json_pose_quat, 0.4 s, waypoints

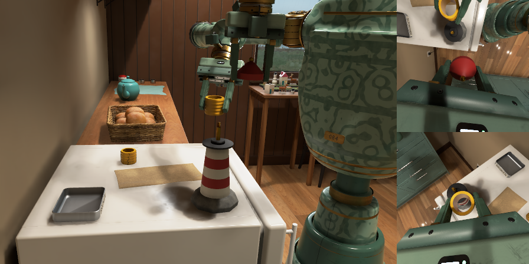R 464 -141 234, 50 38 -78, 61 -79 1, 48. L 473 -19 326, 0 0 -100, -83 56 -1, 55. Base. Camera 983 482 421, -58 -76 -30, -80 60 4
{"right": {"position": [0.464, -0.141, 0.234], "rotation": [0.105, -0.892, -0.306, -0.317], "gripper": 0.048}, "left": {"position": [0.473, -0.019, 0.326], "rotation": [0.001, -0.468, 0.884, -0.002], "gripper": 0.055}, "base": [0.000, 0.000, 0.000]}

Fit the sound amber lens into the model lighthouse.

{"right": {"position": [0.463, -0.115, 0.252], "rotation": [0.129, -0.868, -0.364, -0.311], "gripper": 0.042}, "left": {"position": [0.473, -0.020, 0.326], "gripper": 0.045}}
